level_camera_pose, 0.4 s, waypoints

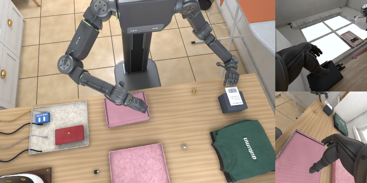R 12 902 268, -10 99 -2, 99 10 -8, 81, tips 13 -11 103, 18 89 104, 3 90 105, -11 90 102, -23 87 86. L 573 958 432, -33 32 -89, 11 95 30, 56, tips 13 -5 105, 18 -73 106, 4 -74 106, -10 -74 102, -24 -76 91. Base. Camera 1035, 2 93 37, 100 -2 0
R503725317490599498599510492081t500500500i500500500m500500500r500500500l500500500 L643739358467532411511595530056t500500500i500500500m500500500r500500500l500500500 B500500500

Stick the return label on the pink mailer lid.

R502726317490599498599510492081l500501499 L643739358467532411512595530056 B500519500
